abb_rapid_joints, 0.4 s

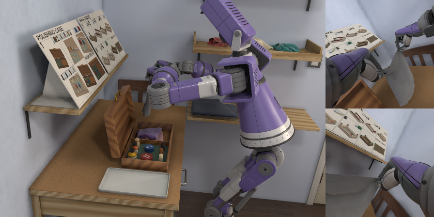R joints 54 48 -38 122 -4 -60 70, 593 -199 265, 68 7 -73, 73 -14 67, 0, tips 15 40 123, 17 53 125, 6 45 63, -10 43 56. L joints 97 37 -82 122 19 -60 73, 528 -32 271, 42 -29 -86, -78 37 -50, 0, tips 16 -40 123, 18 -56 124, 7 -45 63, -10 -43 55. Torso joints 463. Base. Camera -147 1474 826, 34 -85 -39, -92 -39 5
T_ROB_R: MoveAbsJ [54.3,48.5,-37.9,121.7,-4.4,-59.7,69.8], vmax, fine, tool0;
T_ROB_R: g_MoveTo 0.0;
T_ROB_R: Set_thumb [15.3,39.6,123.5];
T_ROB_R: Set_index [16.7,53.3,124.6];
T_ROB_R: Set_middle [6.4,45.0,63.1];
T_ROB_R: Set_ring [-10.0,42.7,56.1];
T_ROB_L: MoveAbsJ [97.1,37.2,-82.1,122.2,19.3,-60.0,73.4], vmax, fine, tool0;
T_ROB_L: g_MoveTo 0.0;
T_ROB_L: Set_thumb [16.1,-40.4,123.2];
T_ROB_L: Set_index [18.2,-55.6,124.4];
T_ROB_L: Set_middle [6.9,-44.8,62.6];
T_ROB_L: Set_ring [-9.9,-42.9,55.4];
Set_torso [463.1];
Set_base [0.0,0.0,0.0];

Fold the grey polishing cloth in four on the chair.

T_ROB_R: MoveAbsJ [58.9,44.7,-41.1,122.2,-5.8,-68.4,64.1], vmax, fine, tool0;
T_ROB_R: Set_thumb [17.3,57.0,116.6];
T_ROB_R: Set_index [19.4,37.2,117.6];
T_ROB_R: Set_middle [6.4,45.1,63.1];
T_ROB_R: Set_ring [-9.9,41.9,56.7];
T_ROB_L: MoveAbsJ [90.8,36.6,-79.9,122.4,12.0,-60.9,81.1], vmax, fine, tool0;
T_ROB_L: Set_thumb [17.4,-55.4,116.9];
T_ROB_L: Set_index [19.4,-39.9,117.6];
T_ROB_L: Set_middle [6.9,-44.6,63.3];
T_ROB_L: Set_ring [-9.9,-43.0,55.3];
Set_base [0.0,-0.1,0.0];
